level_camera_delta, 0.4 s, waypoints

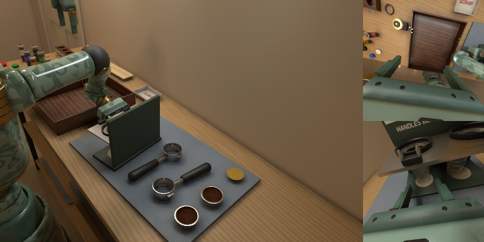R -178 640 889, 73 38 -57, -62 1 -78, 60. L -452 357 1183, -1 100 0, 65 1 -76, 110. Base. Camera 694, 2 56 83, 100 -4 0

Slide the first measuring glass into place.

R494499491500501500506 L500500500500500499500 B500500500
